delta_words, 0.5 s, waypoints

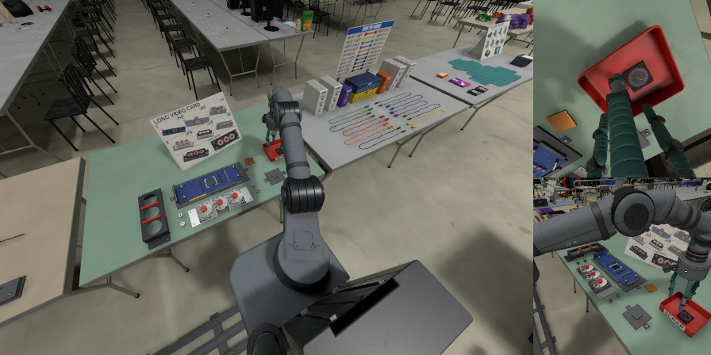R 46 727 771, 0 100 -1, 82 0 57, 70. Base. Camera 800, 0 81 59, 100 0 0

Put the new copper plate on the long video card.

R left 87 up 5 near 48 tipnear 1 ccw 41 tipright 3 B500500500
